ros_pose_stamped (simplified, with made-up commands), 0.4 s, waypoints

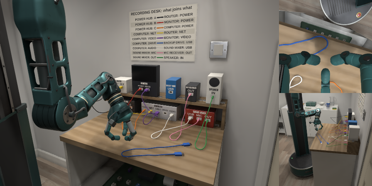R 242 193 60, 6 6 -100, -69 72 0, 24, tips 0 -21 137, 17 10 137, -18 10 137. Base. Camera 261 -478 430, 8 96 -26, 100 -8 -2
pose: {position: {x: 0.2419, y: 0.1932, z: 0.0601}, orientation: {x: -0.374, y: 0.926, z: 0.017, w: 0.040}}
gripper: {position: 0.0240}
thumb: {thumb_x: 0.0000, thumb_y: -0.0206, thumb_z: 0.1366}
index: {index_x: 0.0173, index_y: 0.0100, index_z: 0.1367}
middle: {middle_x: -0.0176, middle_y: 0.0102, middle_z: 0.1367}
base: {forward: 0.0000, left: 0.0000, turn_left: 0.000}

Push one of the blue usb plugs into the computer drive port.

pose: {position: {x: 0.2849, y: 0.1901, z: 0.0628}, orientation: {x: -0.358, y: 0.933, z: 0.016, w: 0.031}}
gripper: {position: 0.0304}
thumb: {thumb_x: 0.0000, thumb_y: -0.0236, thumb_z: 0.1366}
index: {index_x: 0.0203, index_y: 0.0120, index_z: 0.1367}
middle: {middle_x: -0.0206, middle_y: 0.0122, middle_z: 0.1367}
